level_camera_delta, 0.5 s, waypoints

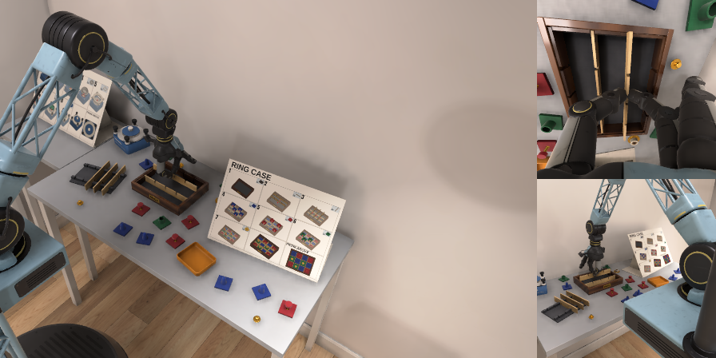R -266 1121 1283, 6 99 10, 52 -12 85, 0, tips 0 -11 175, 30 103 173, 0 10 177, -30 103 173. Camera 1987, 7 65 75, 99 -11 0

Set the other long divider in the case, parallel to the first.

R501503502t500516491i500505497m500473485r500505497
